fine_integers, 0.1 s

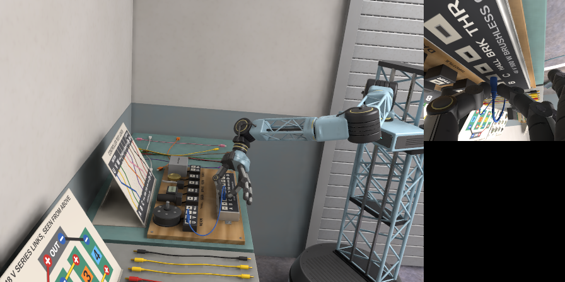R 843 82 907, 47 45 -76, -65 76 5, 6, tips 0 -17 175, 30 94 176, 0 13 177, -30 95 176. Base. Camera 1521 1371 1612, -40 -86 -32, -92 39 8
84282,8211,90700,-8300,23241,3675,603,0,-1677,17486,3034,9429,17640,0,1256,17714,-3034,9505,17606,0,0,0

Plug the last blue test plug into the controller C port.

84300,8233,90888,-8296,23209,3679,0,0,-578,16987,3034,9440,17632,0,-544,16914,-3034,9515,17597,9,1,2
